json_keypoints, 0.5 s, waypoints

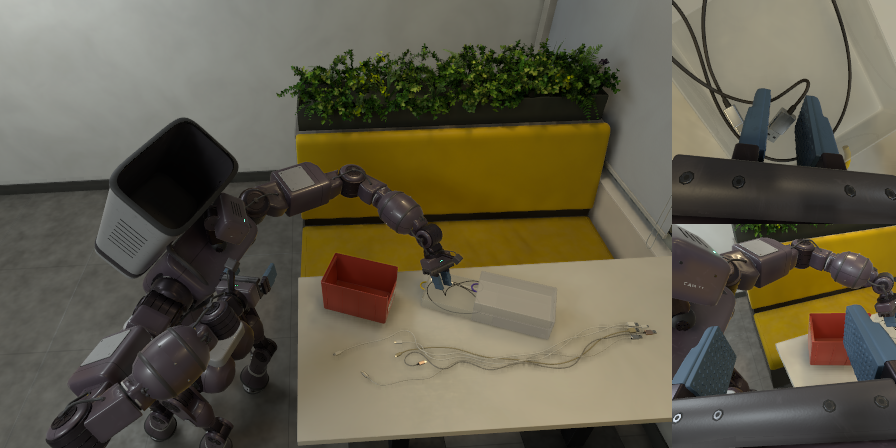R 467 -128 418, -6 100 -7, 99 7 15, 94. L 888 335 38, 43 -36 -83, -63 -77 0, 25. Camera 998 -866 1329, -29 70 -66, 93 35 -3
{"right": {"points": [474.4, -247.2, 426.1, 410.8, -131.8, 409.3, 523.2, -123.6, 426.2]}, "left": {"points": [835.7, 377.9, 137.8, 873.3, 317.6, 38.5, 901.7, 352.1, 38.4]}}

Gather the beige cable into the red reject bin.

{"right": {"points": [480.8, -252.3, 415.1, 441.8, -133.4, 403.9, 515.1, -131.5, 413.9]}, "left": {"points": [834.1, 378.5, 151.1, 871.7, 318.3, 51.8, 900.0, 352.7, 51.6]}}
